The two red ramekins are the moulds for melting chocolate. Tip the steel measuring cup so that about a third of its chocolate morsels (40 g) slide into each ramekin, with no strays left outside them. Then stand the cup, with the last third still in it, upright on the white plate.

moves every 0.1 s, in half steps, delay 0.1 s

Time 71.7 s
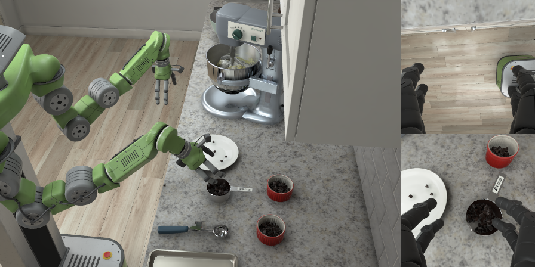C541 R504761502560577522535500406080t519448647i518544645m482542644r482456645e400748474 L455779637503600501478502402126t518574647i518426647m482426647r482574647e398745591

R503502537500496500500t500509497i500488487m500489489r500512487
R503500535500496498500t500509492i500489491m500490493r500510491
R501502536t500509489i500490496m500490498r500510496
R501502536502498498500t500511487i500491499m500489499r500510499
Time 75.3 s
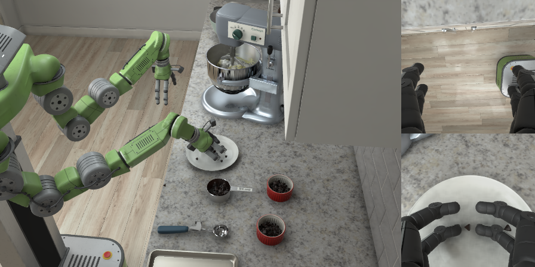C541 R510782545560574530545500411020t518482631i518518630m482518630r482482630e405752492 L455779637503600501478502402126t518574647i518426647m482426647r482574647e398745591

Rt500506500i500495500m500495500r500505500
hold
Ri500495500m500495500r500505500
Rt500503500i500495500m500495500r500505500
Rt500503500i500495500m500495500r500505500
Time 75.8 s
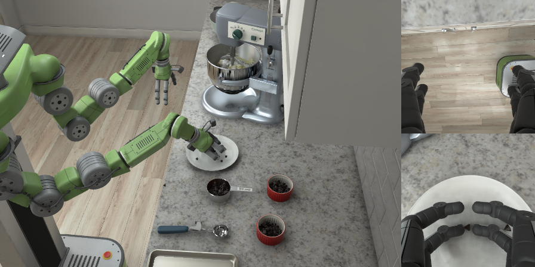C541 R510782545560575530545500411008t519488631i518512630m482512630r482488630e405752492 L455779637503600501478502402126t518574647i518426647m482426647r482574647e398745591

Rt500503500i500495500m500495500r500505500
Rt500504500i500495500m500495500r500505500
Rt500504500i500495500m500495500r500505500
Rt500504499i500495500m500495500r500505500
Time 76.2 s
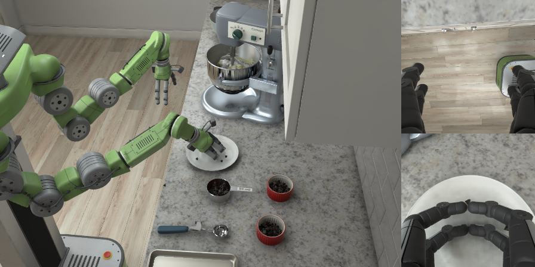C541 R510782545560575530545500411000t519493631i518507631m482507631r482493631e405752492 L455779637503600501478502402126t518574647i518426647m482426647r482574647e398745591

Rt500505500i500495500m500495500r500505500
Rt500505499i500494499m500494499r500506499
Rt500506499m500494499r500506499
Rt500502498i500497498m500497498r500503498
